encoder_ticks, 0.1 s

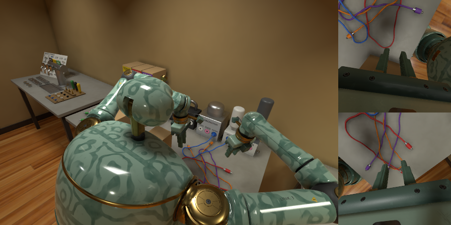R joints 112 56 -85 117 131 -102 34, 484 -201 199, 12 21 -97, 87 -50 0, 30. L joints 129 20 -97 117 137 -87 37, 392 6 206, 1 -14 -99, -99 -14 1, 25. Torso joints 222. Base. Camera -141 -290 732, 70 50 -51, 60 -80 4
3322,2681,1086,3378,3541,885,2433,30,3516,2278,940,3376,3602,1058,2469,25,222,0,0,2048

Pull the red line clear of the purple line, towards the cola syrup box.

3301,2690,1091,3388,3515,908,2426,30,3502,2274,929,3383,3575,1073,2481,25,222,0,0,2048
